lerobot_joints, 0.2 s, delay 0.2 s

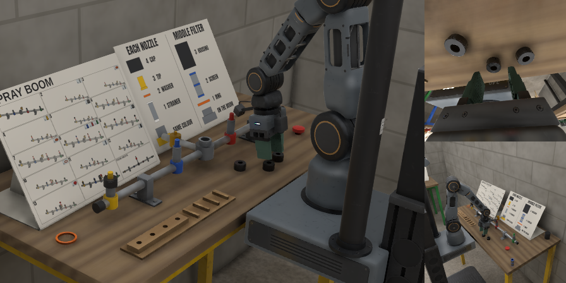R joints 15 3 144 -4 43 -12, 282 -69 52, -18 -1 -98, 0 -100 1, 48. Torso joints 465. Base. Camera -529 1365 798, 52 -75 -41, -81 -59 5
{"j1.pos": 14.8, "j2.pos": 2.8, "j3.pos": 144.3, "j4.pos": -4.4, "j5.pos": 42.9, "j6.pos": -11.6, "grip.pos": 51, "t1.pos": 465.4, "forward.pos": 0.0, "left.pos": 0.0, "turn_left.pos": 0.0}

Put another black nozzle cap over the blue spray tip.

{"j1.pos": 14.7, "j2.pos": 3.8, "j3.pos": 144.7, "j4.pos": -3.9, "j5.pos": 41.6, "j6.pos": -11.7, "grip.pos": 51, "t1.pos": 465.4, "forward.pos": 0.1, "left.pos": 0.0, "turn_left.pos": 0.0}
